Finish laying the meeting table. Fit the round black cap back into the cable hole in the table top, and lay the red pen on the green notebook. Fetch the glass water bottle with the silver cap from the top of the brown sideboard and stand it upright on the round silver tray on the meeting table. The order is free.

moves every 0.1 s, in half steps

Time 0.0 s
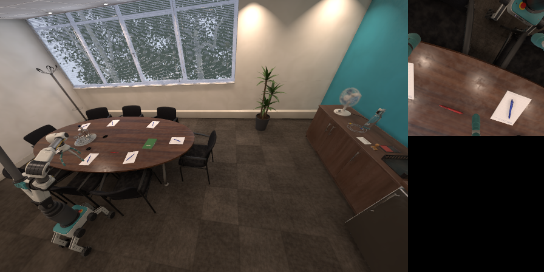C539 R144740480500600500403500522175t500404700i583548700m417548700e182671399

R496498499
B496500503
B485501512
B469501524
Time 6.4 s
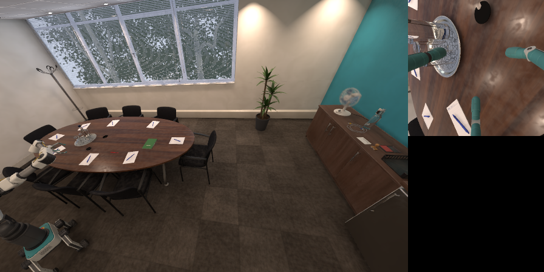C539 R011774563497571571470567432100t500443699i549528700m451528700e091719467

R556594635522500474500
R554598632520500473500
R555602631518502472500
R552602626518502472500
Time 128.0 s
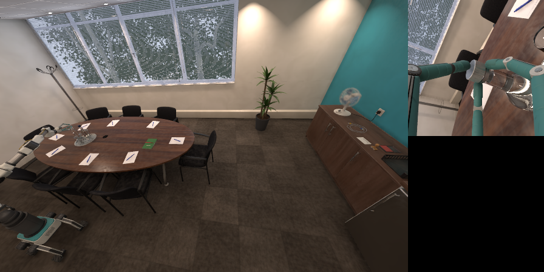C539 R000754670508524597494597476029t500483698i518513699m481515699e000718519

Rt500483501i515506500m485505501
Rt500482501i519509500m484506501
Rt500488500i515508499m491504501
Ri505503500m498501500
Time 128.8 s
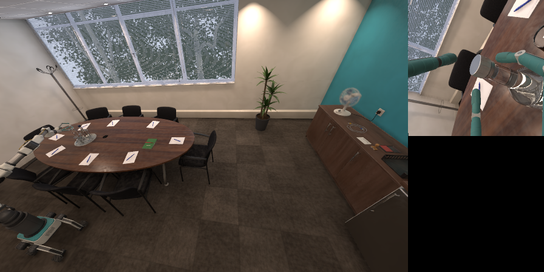C539 R000754670508524597494597476067t500461699i535520699m466520699e000718519

R496480431
R494476411
R494472399
R494472394
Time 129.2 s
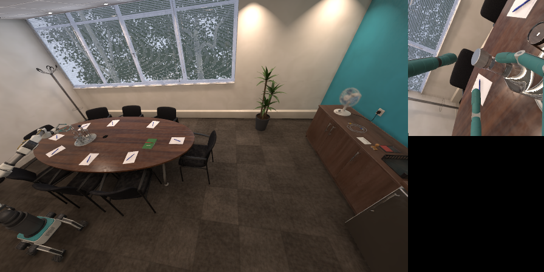C539 R000751659508524597494597476067t500461699i535520699m466520699e002711514

R494472394
R494472394
R494472394
R496474406
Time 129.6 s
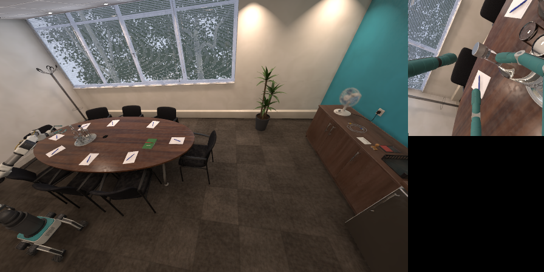C539 R000747643508524597495597476067t500461699i535520699m466520699e010704506

R496478425
R498486451
R499492472
hold
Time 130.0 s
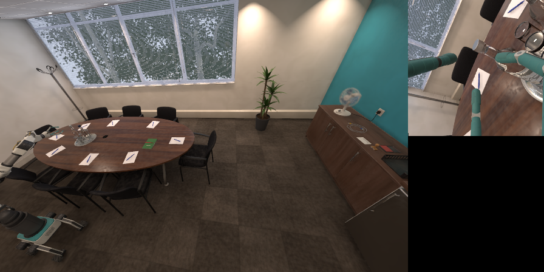C539 R000745634508524597494597476067t500461699i535520699m466520699e013701502

hold
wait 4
R500498500
hold
hold
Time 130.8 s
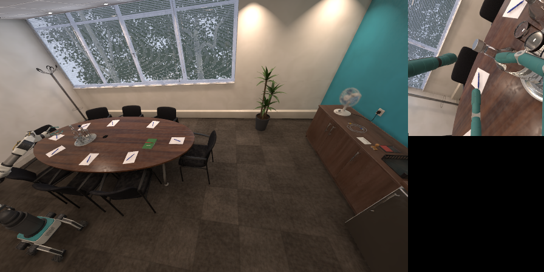C539 R000745634508524597494597476067t500461699i535520699m466520699e013701502

hold
hold
hold
hold
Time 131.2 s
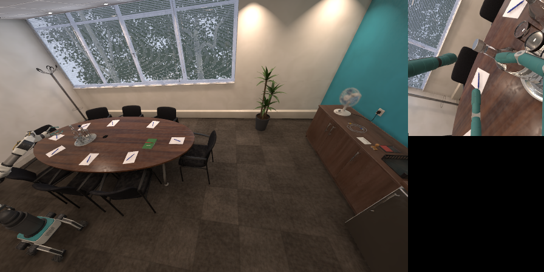C539 R000745634508524597494597476067t500461699i535520699m466520699e013701502

hold
hold
hold
hold
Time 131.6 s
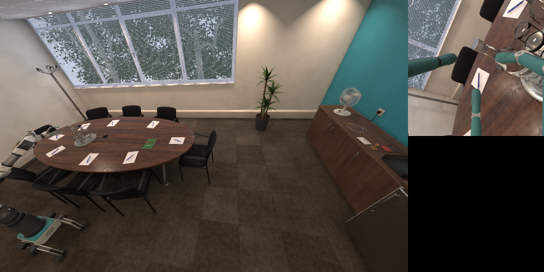C539 R000745634508524597494597476067t500461699i535520699m466520699e013701502

done
